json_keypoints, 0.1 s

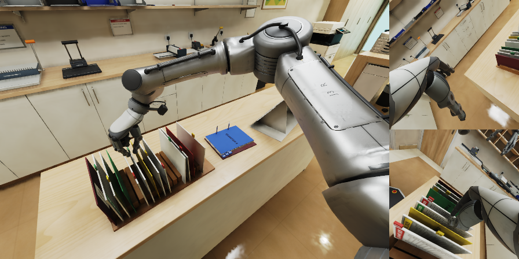R 562 96 192, 0 0 -100, -37 93 0, 0, tips 17 39 134, 17 62 136, 7 48 80, -11 43 71. L 429 500 378, 0 0 -100, -100 -1 0, 104, tips 9 10 133, 25 -112 135, 6 -113 135, -11 -113 131. Base. Head -14 38. Camera 139 -17 587, 76 -19 -62, -24 -97 0
{"right": {"points": [561.7, 96.0, 311.6, 565.3, 86.6, 191.6, 557.8, 105.2, 191.6], "thumb": [16.7, 39.3, 134.2], "index": [17.1, 62.2, 135.7], "middle": [6.7, 47.6, 80.4], "ring": [-10.6, 43.2, 71.3]}, "left": {"points": [429.7, 500.5, 497.5, 367.5, 499.8, 377.7, 491.2, 500.5, 377.3], "thumb": [8.8, 10.0, 133.1], "index": [24.9, -112.4, 134.9], "middle": [6.5, -112.6, 135.3], "ring": [-11.3, -113.2, 131.3]}, "base": [0.0, 0.0, 0.000], "head": [-0.243, 0.662]}

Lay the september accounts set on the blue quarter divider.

{"right": {"points": [561.5, 95.3, 308.6, 565.1, 85.8, 188.6, 557.5, 104.8, 188.6], "thumb": [16.7, 39.9, 134.4], "index": [17.1, 62.2, 135.5], "middle": [6.7, 47.7, 79.9], "ring": [-10.6, 43.2, 71.4]}, "left": {"points": [429.8, 500.0, 497.6, 367.5, 499.4, 377.9, 491.2, 500.1, 377.4]}, "base": [0.1, 0.0, 0.000]}
